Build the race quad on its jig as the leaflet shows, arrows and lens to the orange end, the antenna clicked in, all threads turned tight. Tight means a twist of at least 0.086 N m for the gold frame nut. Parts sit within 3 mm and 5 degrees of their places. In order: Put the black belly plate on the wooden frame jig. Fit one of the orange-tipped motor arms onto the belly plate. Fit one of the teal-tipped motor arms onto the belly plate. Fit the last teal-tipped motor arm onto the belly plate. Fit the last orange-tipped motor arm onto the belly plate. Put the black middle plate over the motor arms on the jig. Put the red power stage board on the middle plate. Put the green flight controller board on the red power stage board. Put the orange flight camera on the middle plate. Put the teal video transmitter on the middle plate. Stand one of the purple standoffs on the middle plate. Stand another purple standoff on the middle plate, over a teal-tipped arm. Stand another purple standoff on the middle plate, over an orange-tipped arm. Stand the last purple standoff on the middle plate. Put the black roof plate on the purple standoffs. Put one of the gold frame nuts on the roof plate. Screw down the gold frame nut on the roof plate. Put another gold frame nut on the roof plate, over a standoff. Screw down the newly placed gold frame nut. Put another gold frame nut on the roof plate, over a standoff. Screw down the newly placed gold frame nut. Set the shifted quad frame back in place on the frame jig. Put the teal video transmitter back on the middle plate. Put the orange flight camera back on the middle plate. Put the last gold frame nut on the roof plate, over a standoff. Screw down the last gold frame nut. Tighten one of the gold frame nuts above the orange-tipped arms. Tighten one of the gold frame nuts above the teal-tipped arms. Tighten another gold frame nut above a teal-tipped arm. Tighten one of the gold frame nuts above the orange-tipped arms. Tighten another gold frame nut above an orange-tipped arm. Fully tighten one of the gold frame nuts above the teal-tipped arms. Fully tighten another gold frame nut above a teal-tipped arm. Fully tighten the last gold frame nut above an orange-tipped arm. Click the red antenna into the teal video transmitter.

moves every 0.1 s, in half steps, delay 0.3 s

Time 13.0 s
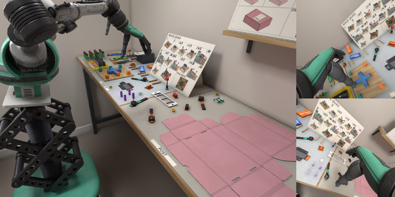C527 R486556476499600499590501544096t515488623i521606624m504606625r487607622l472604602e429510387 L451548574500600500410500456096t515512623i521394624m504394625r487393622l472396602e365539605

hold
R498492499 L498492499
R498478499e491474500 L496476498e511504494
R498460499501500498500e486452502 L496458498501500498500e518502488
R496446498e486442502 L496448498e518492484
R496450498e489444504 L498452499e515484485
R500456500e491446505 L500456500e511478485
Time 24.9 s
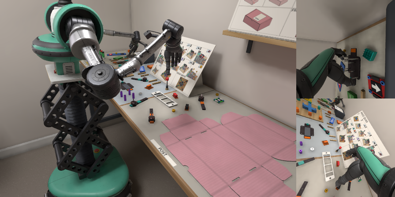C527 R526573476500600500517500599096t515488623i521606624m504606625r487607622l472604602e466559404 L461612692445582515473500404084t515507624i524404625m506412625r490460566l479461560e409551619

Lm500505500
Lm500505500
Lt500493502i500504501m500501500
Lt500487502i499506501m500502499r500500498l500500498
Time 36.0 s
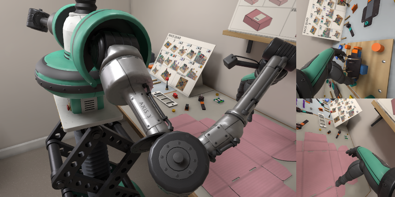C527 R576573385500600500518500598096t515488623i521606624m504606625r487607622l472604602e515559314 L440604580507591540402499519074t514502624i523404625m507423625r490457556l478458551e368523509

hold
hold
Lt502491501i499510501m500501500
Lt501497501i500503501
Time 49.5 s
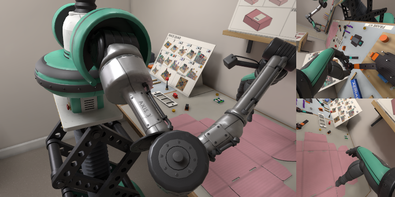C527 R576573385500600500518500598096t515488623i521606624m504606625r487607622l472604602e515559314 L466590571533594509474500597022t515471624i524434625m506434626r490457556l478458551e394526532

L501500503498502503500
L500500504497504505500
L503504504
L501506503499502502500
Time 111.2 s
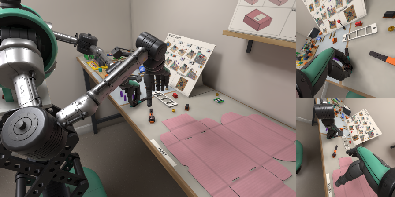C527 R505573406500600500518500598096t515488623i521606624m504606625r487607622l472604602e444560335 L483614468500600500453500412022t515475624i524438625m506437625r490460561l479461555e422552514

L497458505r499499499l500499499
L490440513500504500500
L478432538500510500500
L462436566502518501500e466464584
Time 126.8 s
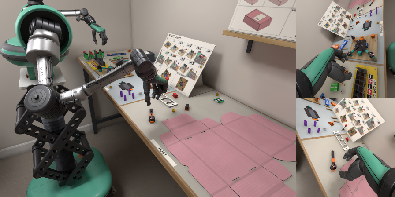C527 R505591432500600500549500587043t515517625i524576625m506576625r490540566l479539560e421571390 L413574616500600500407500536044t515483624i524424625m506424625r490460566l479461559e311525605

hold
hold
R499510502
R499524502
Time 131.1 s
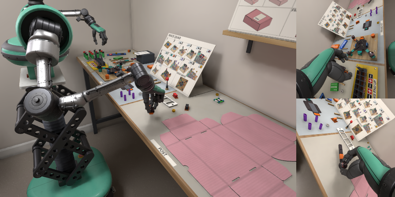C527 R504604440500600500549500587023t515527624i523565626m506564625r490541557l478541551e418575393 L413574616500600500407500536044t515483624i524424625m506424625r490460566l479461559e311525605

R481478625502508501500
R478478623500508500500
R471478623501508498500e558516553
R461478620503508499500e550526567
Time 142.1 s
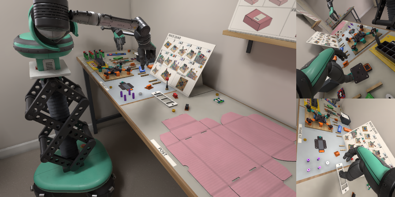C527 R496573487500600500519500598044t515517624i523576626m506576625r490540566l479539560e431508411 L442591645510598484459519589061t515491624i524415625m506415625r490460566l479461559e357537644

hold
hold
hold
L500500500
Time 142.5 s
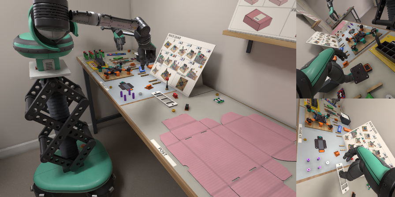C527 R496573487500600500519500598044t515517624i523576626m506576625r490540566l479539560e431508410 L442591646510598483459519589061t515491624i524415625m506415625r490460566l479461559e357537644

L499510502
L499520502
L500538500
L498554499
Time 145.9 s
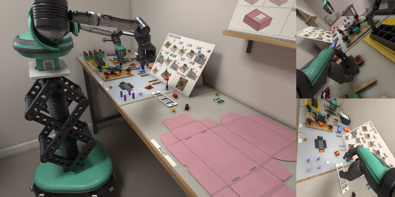C527 R496573487500600500519500598044t515517624i523576626m506576625r490540566l479539560e431508410 L443614644509598484458519589061t515491624i524415625m506415625r490460566l479461559e362546641

L501502498
L499504497
Lt500499500
L501504498
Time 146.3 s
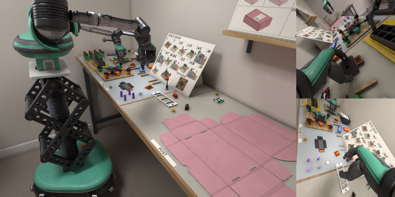C527 R496573487500600500519500598044t515517624i523576626m506576625r490540566l479539560e431508410 L443614644509598484458518589062t515492624i524415625m506415625r490460566l479461559e361546641

Lt501499500
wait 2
Lt500494500i500505500m500505500
hold
Li500505500
Lt500499500i500499500m500505500
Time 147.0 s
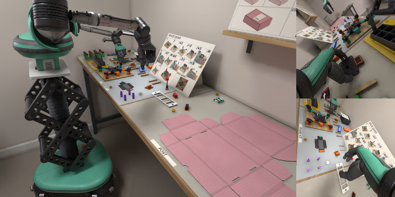C527 R496573487500600500519500598044t515517624i523576626m506576625r490540566l479539560e431508410 L443614644509598484458518589062t515492624i524415625m506416625r490460566l479461559e361546641

hold
Lm500504501
Lm500504501
Lm500504500
Lm500505500
Lm500505500
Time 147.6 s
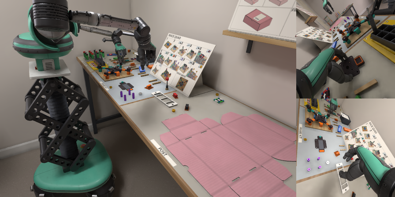C527 R496573487500600500519500598044t515517624i523576626m506576625r490540566l479539560e431508410 L443614643509598484458519589055t515489624i524417625m506422625r490460566l479461559e362546641

hold
Lm500504500
Lm500504500
Lm500504500
Lm500504500
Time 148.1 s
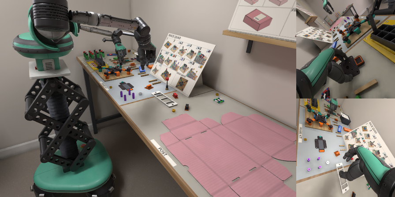C527 R496573487500600500519500598044t515517624i523576626m506576625r490540566l479539560e431508410 L443614643510598484458519589053t515489624i524417625m506427625r490460566l479461559e362546641

Lm500504501
Lm500504501
Lm500504501
Lm500505500
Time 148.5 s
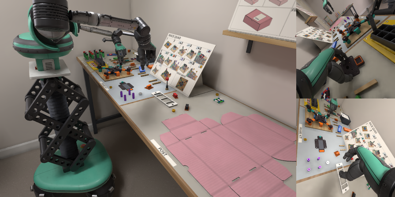C527 R496573487500600500519500598044t515517624i523576626m506576625r490540566l479539560e431508410 L443614643509598484458519589050t515489624i524417625m506431625r490460566l479461559e362546641

Lt500499500m500505500
Lt500497500i500501500m500501500
Lt500492500i499503500m500502499r500500499l500500499
Lt501488499i499505499m500504498r500500497l500500497
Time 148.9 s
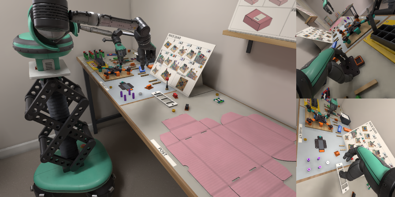C527 R496573487500600500519500598044t515517624i523576626m506576625r490540566l479539560e431508410 L443614643510598484459519589049t515490624i524417625m506436625r490460566l479461559e362546641

L497506501t501486499i499505500m500505498
Lt501492500i500504500m500501500r500500497l501500497
Lr500500497
Ll500499498
hold
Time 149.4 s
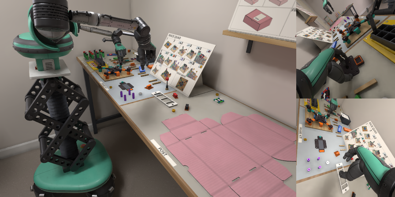C527 R496573487500600500519500598044t515517624i523576626m506576625r490540566l479539560e431508410 L443614644509598484458519589045t514487624i524416625m506439624r490460564l479460557e361546641

Lr500499499
L500502500t501494499i500504500m500497500
L500496500t501499500i500502500m500489501r500500502l500500502
L498494499t501504500i500499500m500480501r500502503l500500503
Lt500508500i500496500m500480501r500502503
L500498500t500506500m500487500r500500502l500500502
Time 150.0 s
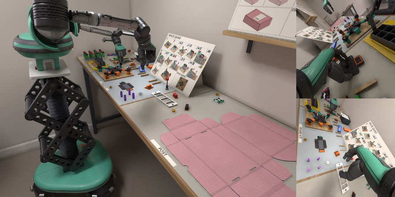C527 R496573487500600500519500598044t515517624i523576626m506576625r490540566l479539560e431508410 L443614644509598484458519589045t514487625i524416625m506438624r490459560l479459554e361546641

hold
Lm500498500r500499502l500501502
hold
hold
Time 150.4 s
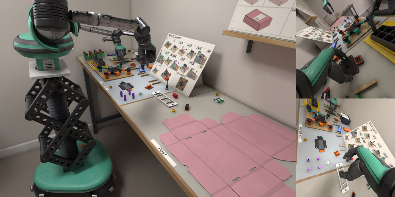C527 R496573487500600500519500598044t515517624i523576626m506576625r490540566l479539560e431508410 L443614644509598484458518589061t515491624i524415625m506416625r491461564l478460558e361545641

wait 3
L500500500502502501500
L501502498503504502500
L502506497
L502510497
L501510498
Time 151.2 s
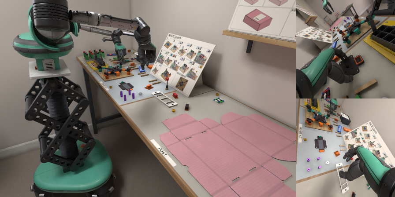C527 R496573487500600500519500598044t515517624i523576626m506576625r490540566l479539560e431508410 L443614644509598484459518589063t515492624i524415625m506414625r491460566l478461559e361545641

hold
hold
hold
L500504500502500501500t500499500
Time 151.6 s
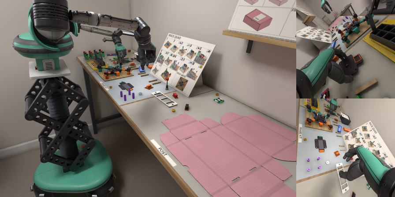C527 R496573487500600500519500598044t515517624i523576626m506576625r490540566l479539560e431508410 L443615643508599485460517590064t515493624i524415625m506414625r491460566l478461559e362546641

L500502500
L499502497502500501500t500499500
L500500496502500501500
L502500497
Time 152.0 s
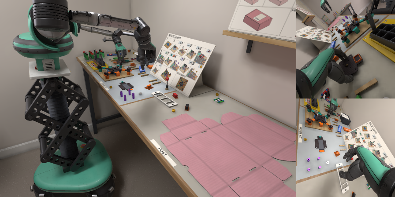C527 R496573487500600500519500598044t515517624i523576626m506576625r490540566l479539560e431508410 L443615643508599487460515590063t515493624i524415625m506414625r491460566l478461559e362546641

L502500497
L502500497
L502500497
L502500497
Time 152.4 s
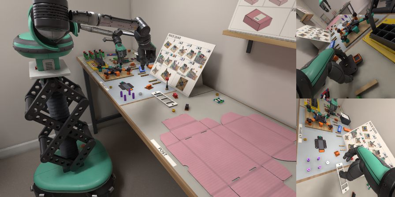C527 R496573487500600500519500598044t515517624i523576626m506576625r490540566l479539560e431508410 L443615643507599488460514590063t515492624i524415625m506414625r491460566l478461559e362545641

L502500497
L502500497
hold
hold
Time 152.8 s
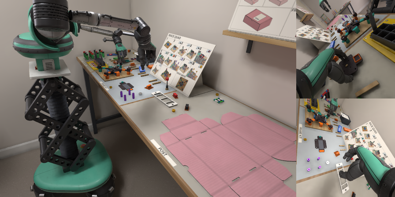C527 R496573487500600500519500598044t515517624i523576626m506576625r490540566l479539560e431508410 L444615642507599488460514590063t515492624i524415625m506414625r491460566l478461559e362545641

hold
L499498502497500498500t500505500i500494500m500495500
L499496502491500495500t500512500i500489500m500489500
L499496502t500513500i500489500m500489500
Lt500511500i500493500
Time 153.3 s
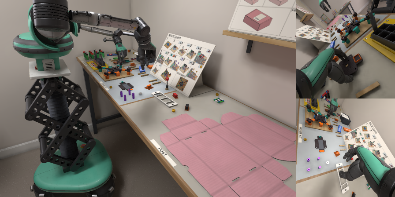C527 R496573487500600500519500598044t515517624i523576626m506576625r490540566l479539560e431508410 L444615642507599488460514590063t515492624i524415625m506414625r491460566l478461559e362545641

Lt500507499
hold
hold
Lt500500499
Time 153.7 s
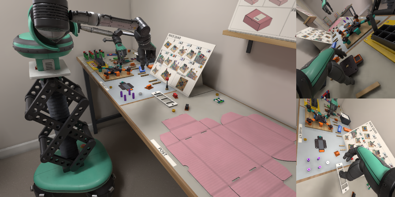C527 R496573487500600500519500598044t515517624i523576626m506576625r490540566l479539560e431508410 L444614642509598484460518590088t515505625i524402625m506403626r491460566l478461559e362546641

Lt500499500
Lt500498500
L501502498503500502500t500497501
L501504494509500505500
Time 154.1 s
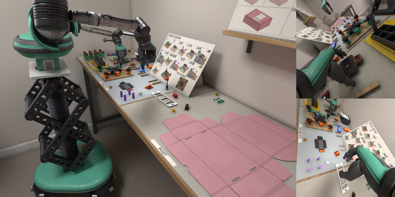C527 R496573487500600500519500598044t515517624i523576626m506576625r490540566l479539560e431508410 L444614642509598484460518590092t515508624i524401626m506402625r491460566l478461559e362546641

L503506490514500508500t500497501
L505506491517500510500t500497500
L505504491516500509500
L504502493512500507500t500499500
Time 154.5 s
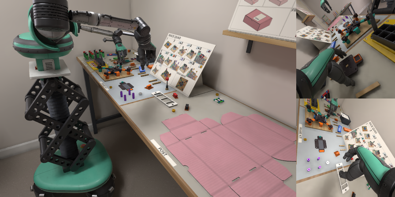C527 R496573487500600500519500598044t515517624i523576626m506576625r490540566l479539560e431508410 L444615642507599487460515590090t515507624i524401626m506402625r491460566l478461559e362546641

L500502496t500501500
hold
hold
hold
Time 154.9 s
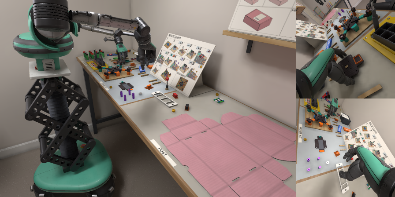C527 R496573487500600500519500598044t515517624i523576626m506576625r490540566l479539560e431508410 L445616640501600498459502591087t515504624i524401626m506402625r491460566l478461559e363544641

Lt500494500i500505500m500505500
L500500500
Lt500495500i500504500m500505500
Lt500495500i500504500m500505500
Lt500495500i500504500m500505500
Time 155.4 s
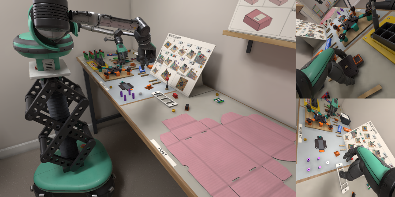C527 R496573487500600500519500598044t515517624i523576626m506576625r490540566l479539560e431508410 L445616640500600499459501591082t515501624i524405626m506405625r491460566l478461559e363544641

Lt500498500i500504500m500501500
Lt500497500i499500500m500501500
Lt500492500i500501500m500503499r500499499l501500499
Lt500488500i500504500m500505499r500500497l501500497
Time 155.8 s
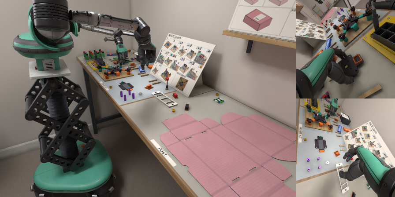C527 R496573487500600500519500598044t515517624i523576626m506576625r490540566l479539560e431508410 L445616640500600499459501591074t515498624i524409625m506409626r491460566l478461559e363544641

Lt500488500i500506500m500506499
Lt500487500i500507500m500508499r500500497l500500497
Lm500508500r500500497
Lt501487500l500500498
Lr499500497l501499498
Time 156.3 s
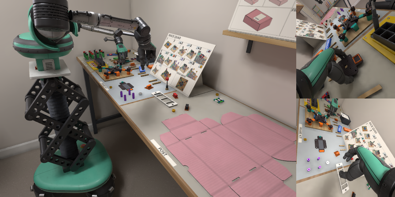C527 R496573487500600500519500598044t515517624i523576626m506576625r490540566l479539560e431508410 L445616640500600499459501591072t515496624i524409625m506409625r491460563l479460557e363544641

hold
L500496500r500499497l500499498
L500488500
L500482500
L498482499r499499499l500499498
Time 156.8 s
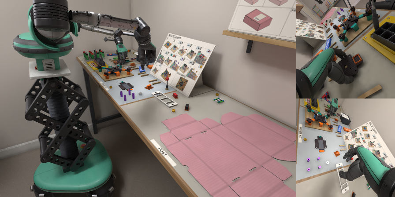C527 R496573487500600500519500598044t515517624i523576626m506576625r490540566l479539560e431508410 L445616640500600499459501591071t515496624i524410625m506410625r490460559l479460554e363544641

L498486499
hold
Lr500498499
hold
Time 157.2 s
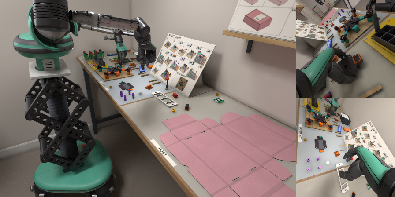C527 R496573487500600500519500598044t515517624i523576626m506576625r490540566l479539560e431508410 L445613640501600499459501591071t515496624i524410625m506410625r490459557l478459552e362543642

hold
L500488500e498488503
L498474499
L499452493500494500500
L498436483500486500500
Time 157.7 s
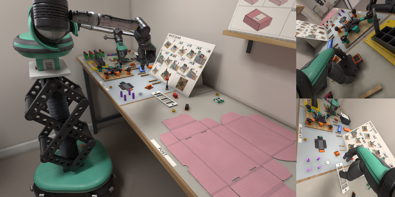C527 R496573487500600500519500598044t515517624i523576626m506576625r490540566l479539560e431508410 L445612640501600499459501591071t515496624i524410625m506410625r490457556l478458551e362543642

L496436459502468501500
L494446437500450500500
L494462425501440498500
L493476423501438498500
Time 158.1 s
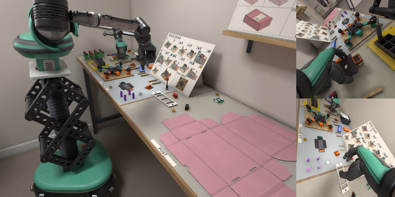C527 R496573487500600500519500598044t515517624i523576626m506576625r490540566l479539560e431508411 L445604638501600499455501589071t515496624i524410625m506410625r490457556l478458551e358538643

L494482421498438499500
L495482422498438499500
L495484422500440500500e488486500
L494484424500440500500e506490501
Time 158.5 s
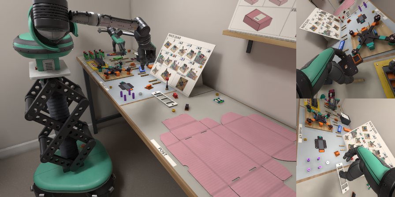C527 R496573487500600500519500598044t515517624i523576626m506576625r490540566l479539560e431508410 L444595624501600501423500564071t515496624i524410625m506410625r490457556l478458551e344534644

L495482422501440498500
L497484423501438498500
L497482423501436498500
L498482426501438498500
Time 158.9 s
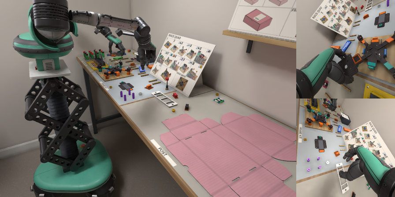C527 R496573487500600500519500598044t515517624i523576626m506576625r490540566l479539560e431508410 L443591607501600502403501525071t515496624i524410625m506410625r490457556l478458551e342531644

L498488430501442498500
L498496435500446500500e616514473
L498516451500460500500e591516473
L499536472502478501500
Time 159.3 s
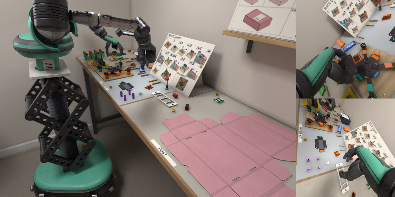C527 R496573487500600500519500598044t515517624i523576626m506576625r490540566l479539560e431508410 L442588590502600503402502480071t515496624i524410625m506410625r490457556l478458551e356534644

L499540490502490501500
L498530499
L499518502
L500506500
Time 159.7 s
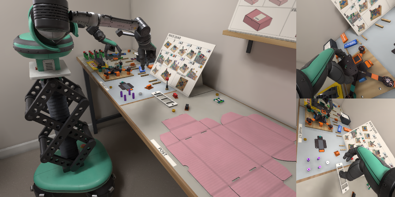C527 R496574487500600500519500598044t515517624i523576626m506576625r490540566l479539560e431508411 L442591580501600504412503453071t515496624i524410625m506410625r490457556l478458551e374538639

hold
hold
L500500496
L501502494500502500500
